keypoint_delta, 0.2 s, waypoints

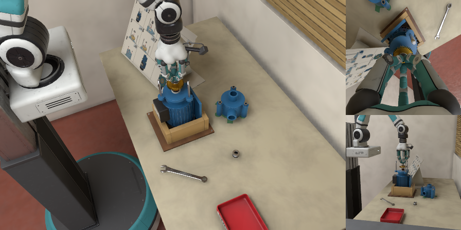R -53 704 724, 0 100 0, -93 0 -36, 8, tips 0 -12 147, 12 -3 147, 7 10 147, -7 10 147, -12 -4 147. Base. Camera 973, -6 78 62, 100 8 0

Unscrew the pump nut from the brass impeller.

R500508500494501501504501500t500501500i499500500m500499500r501499500l501500500 B500500500
